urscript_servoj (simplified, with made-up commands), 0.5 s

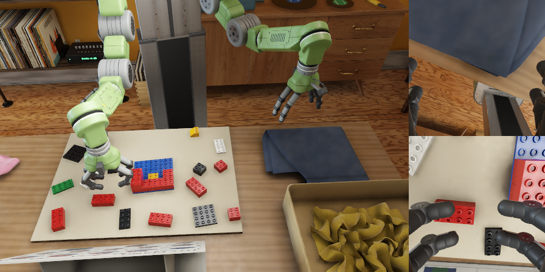R joints 12 3 43 64 123 144 26, 523 -293 76, -1 -1 -100, 9 100 -1, 41, tips 18 -29 130, 18 28 130, -18 28 131, -18 -28 130. L joints 21 -30 85 58 117 152 -162, 427 327 143, 0 -1 -100, 20 -98 0, 126, tips 18 74 147, 18 -74 147, -18 -74 147, -18 74 147. Torso joints 728. Base. Camera 1138 -145 824, -69 15 -71, 24 97 -2
right: servoj([0.2106, 0.0485, 0.7557, 1.1227, 2.1453, 2.5058, 0.4561])
right: rq_move(172)
right: set_thumb([0.018, -0.029, 0.130])
right: set_index([0.018, 0.028, 0.130])
right: set_middle([-0.018, 0.028, 0.131])
right: set_ring([-0.018, -0.028, 0.130])
left: servoj([0.3613, -0.5179, 1.4917, 1.0199, 2.0392, 2.6516, -2.8317])
left: rq_move(0)
left: set_thumb([0.018, 0.074, 0.147])
left: set_index([0.018, -0.074, 0.147])
left: set_middle([-0.018, -0.074, 0.147])
left: set_ring([-0.018, 0.074, 0.147])
set_torso([0.728])
set_base([0.000, 0.000, 0.0000])

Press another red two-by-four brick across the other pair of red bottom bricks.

right: servoj([0.4391, 0.4082, 0.5123, 0.8654, 2.3407, 2.2361, 0.3004])
right: rq_move(173)
right: set_middle([-0.018, 0.029, 0.131])
right: set_ring([-0.018, -0.029, 0.130])
left: servoj([0.3614, -0.5194, 1.4919, 1.0211, 2.0390, 2.6514, -2.8318])
set_base([0.000, 0.000, 0.0002])
